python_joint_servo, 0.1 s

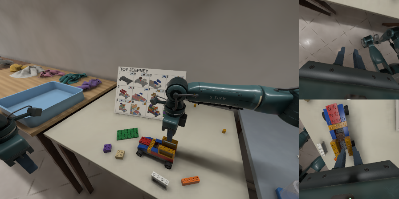R joints 92 35 -92 105 -89 89 8, 441 -119 118, 1 0 -100, 87 -48 1, 21. L joints 113 80 -107 127 97 -92 14, 340 326 149, 0 0 -100, -53 -85 0, 26. Torso joints 295. Base. Camera 119 -7 495, 84 -7 -53, -8 -100 0
right.servo_j([1.611, 0.617, -1.603, 1.830, -1.557, 1.552, 0.148])
right.gripper.move(0.021)
left.servo_j([1.973, 1.394, -1.869, 2.216, 1.687, -1.604, 0.253])
left.gripper.move(0.026)
torso.move(0.295)
base.move(0.000, 0.000, 0.000)

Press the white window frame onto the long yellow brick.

right.servo_j([1.617, 0.603, -1.591, 1.927, -1.539, 1.565, 0.293])
right.gripper.move(0.034)
